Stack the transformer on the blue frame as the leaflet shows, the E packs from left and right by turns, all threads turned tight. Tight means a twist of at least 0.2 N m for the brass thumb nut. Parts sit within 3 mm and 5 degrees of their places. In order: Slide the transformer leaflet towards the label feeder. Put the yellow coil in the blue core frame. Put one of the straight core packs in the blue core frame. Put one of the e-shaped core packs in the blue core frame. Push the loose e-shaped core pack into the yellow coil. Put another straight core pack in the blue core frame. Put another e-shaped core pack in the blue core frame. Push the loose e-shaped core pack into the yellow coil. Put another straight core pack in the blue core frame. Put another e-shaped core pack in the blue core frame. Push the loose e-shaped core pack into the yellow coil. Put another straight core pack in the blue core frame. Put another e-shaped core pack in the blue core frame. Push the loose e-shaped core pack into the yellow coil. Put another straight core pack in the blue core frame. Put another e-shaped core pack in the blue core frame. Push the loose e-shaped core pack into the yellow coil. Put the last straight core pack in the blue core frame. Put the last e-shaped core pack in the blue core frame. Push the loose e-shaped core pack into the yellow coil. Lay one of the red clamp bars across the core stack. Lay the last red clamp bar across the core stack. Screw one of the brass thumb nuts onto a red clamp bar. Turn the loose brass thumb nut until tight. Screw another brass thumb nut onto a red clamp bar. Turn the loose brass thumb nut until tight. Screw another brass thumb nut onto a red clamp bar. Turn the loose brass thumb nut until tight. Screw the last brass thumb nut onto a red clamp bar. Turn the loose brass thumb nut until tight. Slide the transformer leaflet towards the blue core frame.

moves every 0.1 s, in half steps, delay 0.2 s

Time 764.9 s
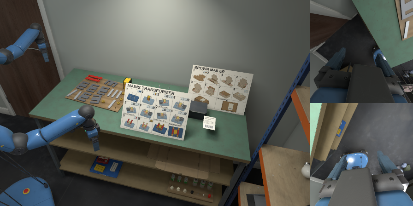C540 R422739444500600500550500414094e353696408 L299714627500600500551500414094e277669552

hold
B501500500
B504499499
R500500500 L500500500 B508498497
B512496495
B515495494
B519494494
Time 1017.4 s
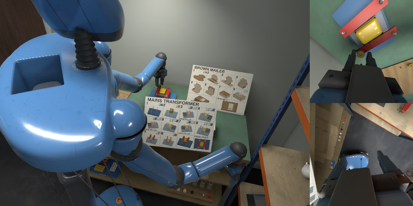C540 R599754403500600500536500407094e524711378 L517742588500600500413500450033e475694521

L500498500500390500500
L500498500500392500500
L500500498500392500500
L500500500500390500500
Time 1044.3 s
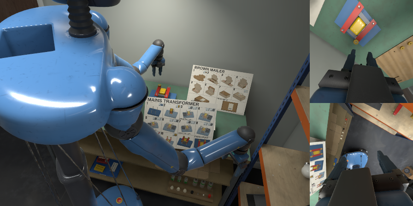C540 R599728403500600500536500407094e524685378 L512718586500600500405500468036e471672518

L385538468500424500500
L387540468498424500500
L389540467498424500500
L387540468500424502500
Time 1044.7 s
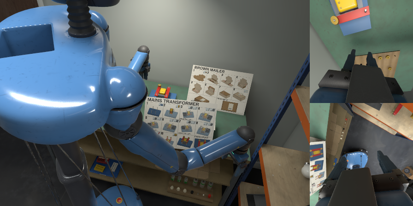C540 R599727403500600500536500407094e524685378 L484727579500600500442500418036e457685507

L387538470500424502500
L387538470498424500500
L387540468498424500500
L389540467500422502500
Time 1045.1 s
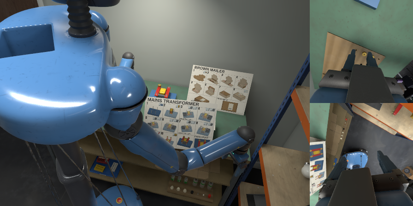C540 R599727403500600500536500407094e524685378 L462735573500600500490500400036e446692496

L389538469500424502500
L389538469500424502500
L394538471500428502500
L414530474500442500500
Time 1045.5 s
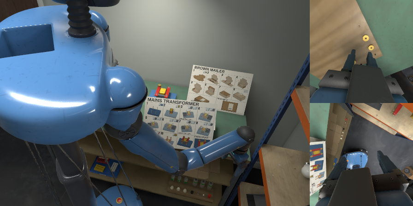C540 R599727403500600500536500407094e524685378 L434745565501600500554499416036e438696487

L435522482500456500500
L458514489498472502500
L477508493498484502500
L488504498500492502500
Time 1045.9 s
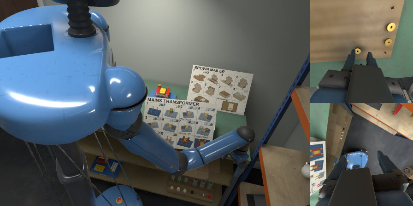C540 R599727402500600500536500407094e524685378 L417751560501600500583499445036e434697482

L492502499500494500500
L496500499
hold
hold
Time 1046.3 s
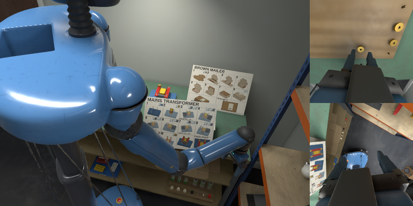C540 R599727403500600500536500407094e524685378 L414752559500600499587499450036e433697482

hold
hold
L500514500
L498530500
L498534500
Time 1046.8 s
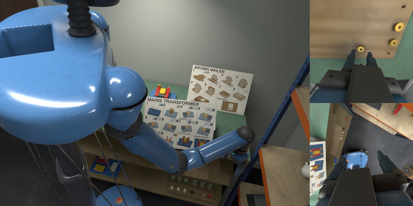C540 R599727403500600500536500407094e524685378 L414753559500600499587499450036e433697482

L498528502
L500524500
L500520500
L500512500
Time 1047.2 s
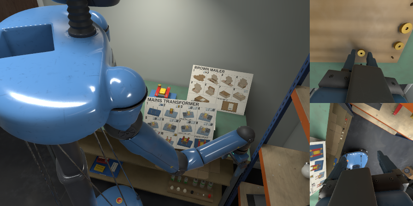C540 R599727403500600500536500407094e524685378 L414760560500600499587499450036e433697482

hold
hold
L500498498502500500464
hold
hold
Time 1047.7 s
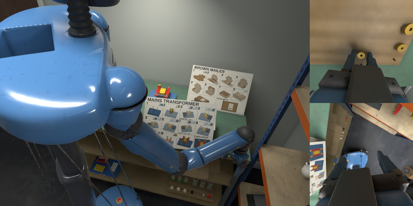C540 R599727403500600500536500407094e524685378 L414762560500600499587499450036e433697483

hold
hold
hold
hold
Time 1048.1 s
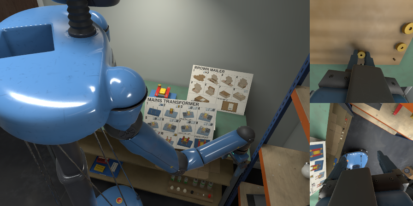C540 R599727402500600500536500407094e524685378 L414762559500600500587500450023e433697482

hold
L502474500
L508448501500496500500
L530442500498480500500
L558450499498460500500
L589462499498442500500
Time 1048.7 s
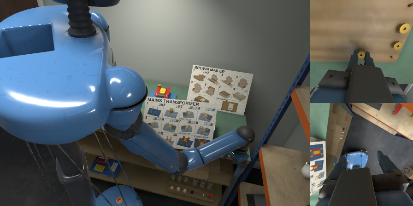C540 R599727403500600500536500407094e524685378 L415756559500600500587500451023e434697481

L607472499498432498500
L613476498498426498500
L613478498498424498500
L613476500498424498500
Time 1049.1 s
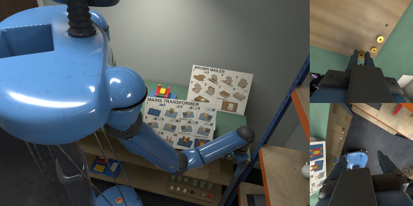C540 R599727402500600500536500407094e524685378 L433747559500600499599500490023e437697480

L613476500496426499500
L615476500496426500500
L615476500498424500500
L613476500498424500500
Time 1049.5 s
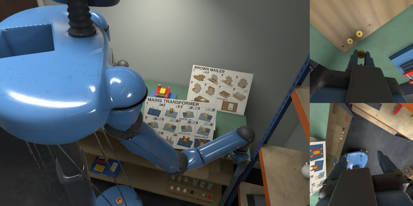C540 R599727403500600500536500407094e524685378 L454743559501600498592500539023e442697483

L613476500496424500500
L615476500496424500500
L615476500498424500500
L613476500498424500500
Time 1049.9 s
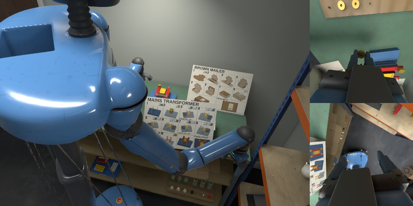C540 R599727403500600500536500407094e524685378 L480737559501600496556502583023e450694489

L611476500496426500500
L611476500496426502500
L605478499496430502500
L580494498494446499500
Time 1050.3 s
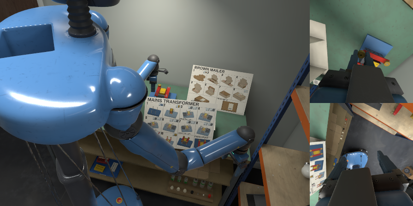C540 R599727403500600500536500407094e524685378 L508732559503600495495505600023e462689497

L552512498492464497500
L524518499492482497500
L506516499494494497500
L498512500496498497500
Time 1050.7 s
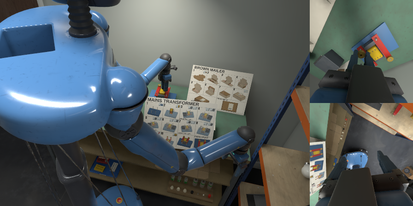C540 R599727403500600500536500407094e524685378 L526731558504600491456510589023e472682503

L498508500
hold
hold
hold
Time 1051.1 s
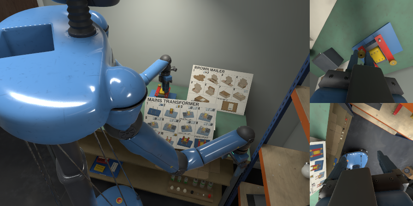C540 R599727403500600500536500407094e524685378 L527734558507599488453514587023e472682504

hold
hold
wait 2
L508508503
L515516506
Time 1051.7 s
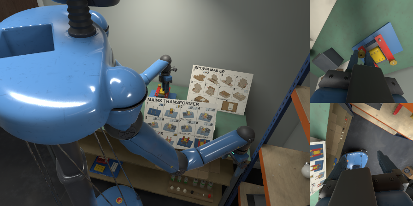C540 R599727403500600500536500407094e524685378 L527734558506599488453514587023e472682504

L511516505
L502516502
L500512500
L498508498
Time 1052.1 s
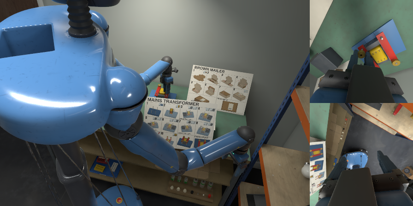C540 R599727403500600500536500407094e524685378 L529737559506599488453514587023e474680505

L500504496
L501502496
L503500496
L503500494
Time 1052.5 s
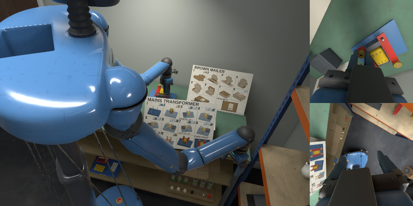C540 R599727403500600500536500407094e524685378 L529739559506599488453514587023e474680505

L503500494504500501500
L503502494509500505500
L501504496513500508500
L500506498517500508500
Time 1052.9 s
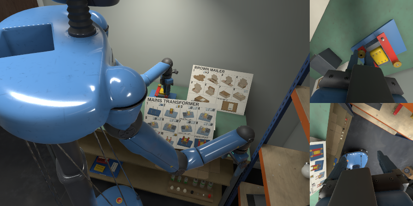C540 R599727403500600500536500407094e524685378 L529739559506599490453512588023e474681504

L500508500511500505500
L500510500
hold
L500502500500500500500
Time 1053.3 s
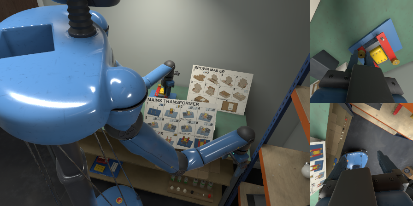C540 R599727402500600500536500407094e524685378 L530740558500600500453500588023e474683500

hold
hold
L498502498
L498506498500508500500
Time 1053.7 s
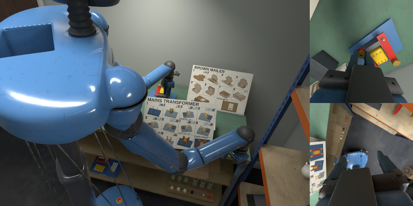C540 R599727403500600500536500407094e524685378 L530741559500600500453500588023e474682500

L498506500500546500500
L498502498500586500500
L498502498500604500500
L500502500498608500500
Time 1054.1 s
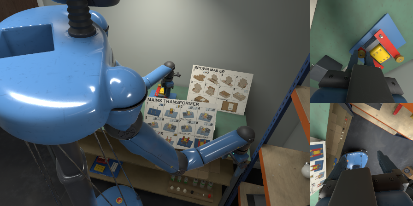C540 R599727402500600500536500407094e524684378 L529742559500600500475500597023e474683500

L500502500498608500500
L500502498500608500500
L500502498500608500500
L500502498500608500500
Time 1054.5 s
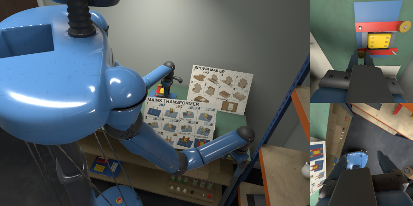C540 R599727402500600500536500407094e524685378 L529742559500600500553500585022e474683500

L500502498500608500500
L500502498500608500500
L500502498500608500500
L498502498500608500500
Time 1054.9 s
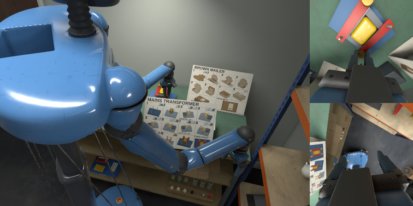C540 R599727403500600500536500407094e524685378 L529742559500600500596500528022e474683500

L498502498498608500500
L498502498500608502500
L498502498500608500500
L498502498500608500500
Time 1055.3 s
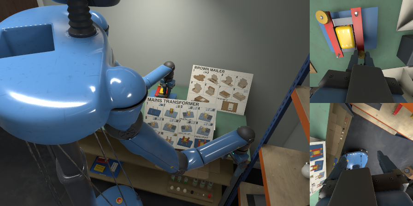C540 R599727402500600500536500407094e524685378 L529742559500600500580500441022e474683500

L498502498500608502500
L498502498500608502500
L498502498500606500500
L498500498500608500500
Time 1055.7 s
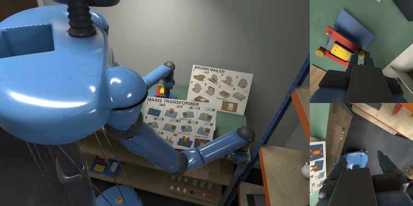C540 R599727402500600500536500407094e524685378 L530742559500600500511500401022e474683500

L498500500500608502500
L498500500500608502500
L498500500500608500500
L498500500500606500500
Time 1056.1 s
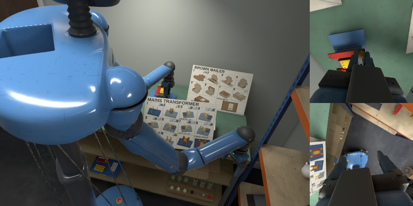C540 R599727402500600500536500407094e524685378 L530742558500600500435500424022e474683500

L498500500500608500500
L498500500500608500511
L498500500500608500500
L498500500500592500500
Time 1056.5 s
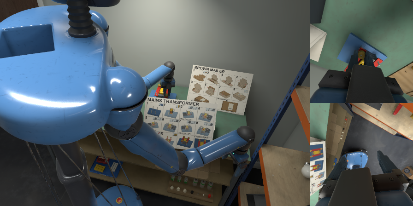C540 R599727402500600500536500407094e524685378 L529742558500600500400500496022e474683500

L500500500500516500500
L500500500500434500500
L500500500500398500500
L500500500500390500500
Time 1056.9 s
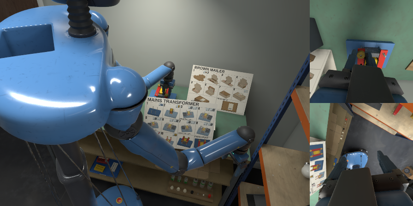C540 R599727403500600500536500407094e524685378 L529742558500600500404500529033e474683500

L500498500500390500500
L500498500500390500500
L500498500500390500500
L500500500500390500500
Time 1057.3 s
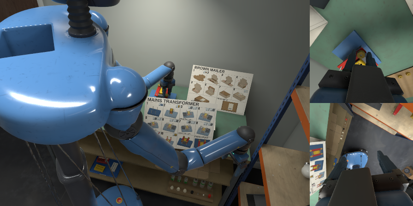C540 R599727403500600500536500407094e524685378 L529742558500600500409500458033e474683500

L500500500500392500500
L500500498500392500500
L500498498500390500500
L500498500500390500500
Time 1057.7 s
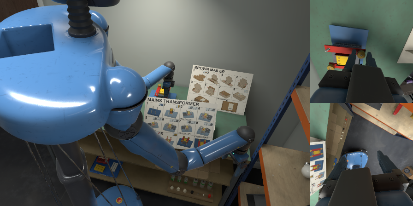C540 R599727403500600500536500407094e524685378 L529742559500600500480500402033e474683500

L498500500500390500500
L498500500500390500500
L500500500500392500500
L500498500500392500500
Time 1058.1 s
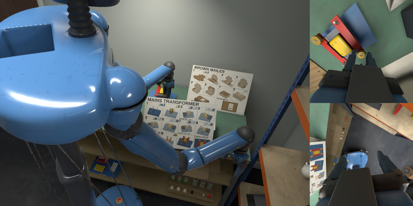C540 R599727403500600500536500407094e524685378 L529742558500600500559500420033e474683500

L500500500500390500500
L500500500500390500500
L500498500500390500500
L500498500500390500500
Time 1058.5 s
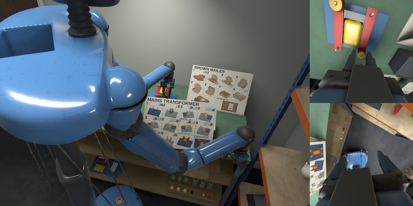C540 R599727403500600500536500407094e524685378 L529742558500600500599500490033e474683500

L500500500500390498500
L500500498500392498500
L498500498500392500500
L500500500500390500500
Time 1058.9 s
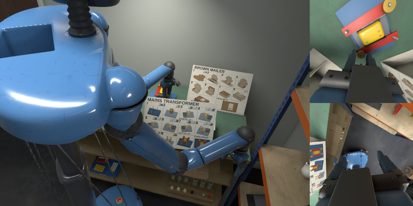C540 R599727403500600500536500407094e524685378 L529742558500600500574500567033e474683500

L500500500500390500500
L500498500500390500467
L500498500500390500500
L500500500500398500500
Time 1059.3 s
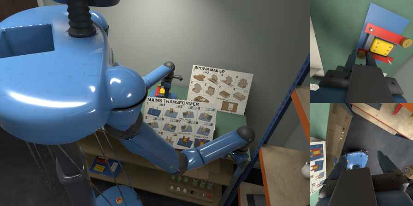C540 R599727403500600500536500407094e524685378 L529742558500600500511500599033e474683500

L498500500500438500500
L498498500500478500500
hold
hold
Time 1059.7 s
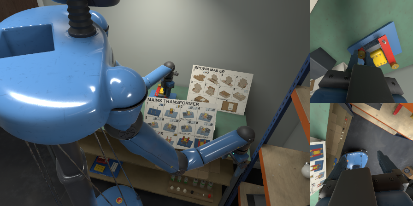C540 R599727403500600500536500407094e524685378 L529742558500600500444500583023e474683500

hold
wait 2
L500498500500548500500
L500498500500594500500
L500498500500608500500
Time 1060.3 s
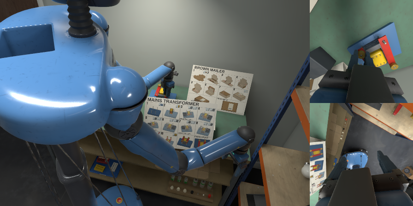C540 R599727403500600500536500407094e524685378 L529742558500600500448500585022e474683500

L500498500500608500500
L500498500500608500500
L500498500500610500500
L500498498500610500500
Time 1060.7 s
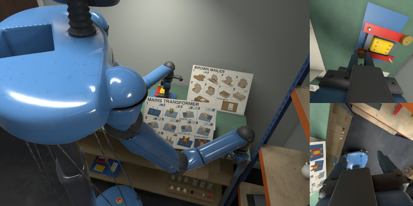C540 R599727403500600500536500407094e524685378 L529742559500600500516500599022e474683500

L500498498500610500500
L498498498500610500500
L498498498500610500500
L498498498500610500500
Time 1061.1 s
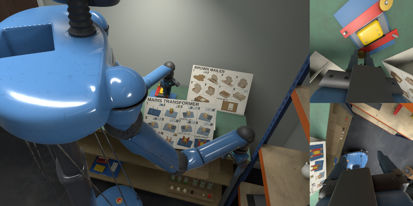C540 R599727403500600500536500407094e524685378 L529742559500600500584500554022e474683500

L500498498500610500500
L500498498500608500500
L498498498500610500500
L498498498500610500500
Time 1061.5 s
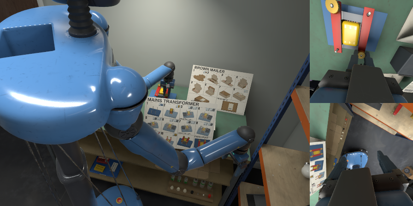C540 R599727403500600500536500407094e524685378 L529742559500600500593500464022e474683500

L498498498498610500500
L498498498498610500500
L498498498500608500500
L498498498500610500500
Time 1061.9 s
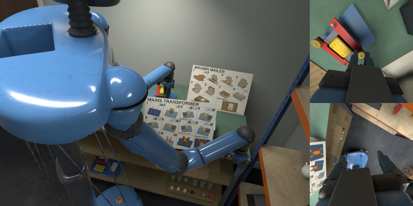C540 R599727403500600500536500407094e524685378 L529742559500600500535500406022e474683500

L498498498500610500500
L498498498500610500500
L498498500500610500500
L498498500500610500500
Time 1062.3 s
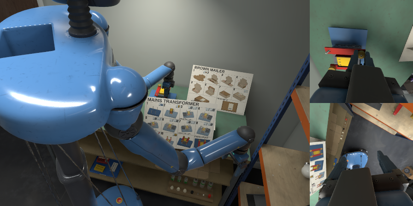C540 R599727403500600500536500407094e524685378 L529742558500600500455500411022e474683500

L498498500500610500500
L498498500500610500500
L498498500500608500511
L498496500500608500500
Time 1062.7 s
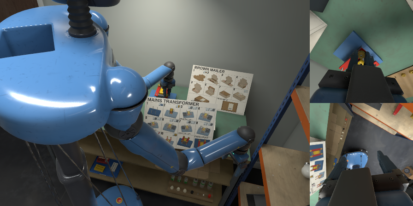C540 R599727402500600500536500407094e524685378 L529742558500600500407500464022e474683500

L498496500500594500500
L500496500500518500500
L500496500500436500500
L498496500500398500500
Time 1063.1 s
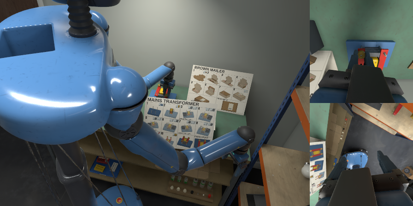C540 R599727403500600500536500407094e524685378 L529742558500600500409500541022e474683500

L498496500500390500500
L500500498500390500500
L500502498500390500500
L500500498500390500500
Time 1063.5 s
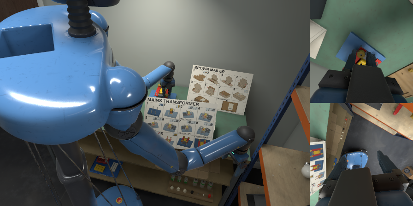C540 R599727403500600500536500407094e524684378 L529742559500600500402500478033e474683500

L500500500500390500500
L500500500500390500500
L500498500500390500500
L500498500500390500500
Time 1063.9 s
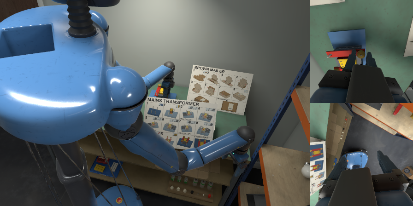C540 R599727403500600500536500407094e524685378 L529742558500600500460500408033e474683500

L500500500500392500500
L498500500498392500500
L498498500500390500500
L500498500500390500500
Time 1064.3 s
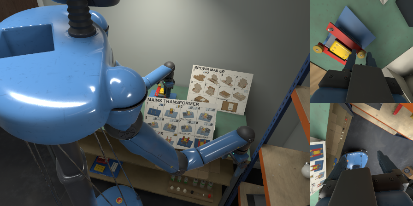C540 R599727403500600500536500407094e524685378 L529742558500600500541500409033e474683500

L500500498500392500500
L500500498500390500500
L500500498500390500500
L500500500500390500500
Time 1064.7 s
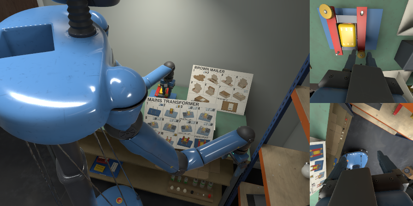C540 R599727403500600500536500407094e524685378 L529742558500600500595500469033e474683500

L500500500500390500500
L500498500500392500500
L500498500500392500500
L498498500500390500500
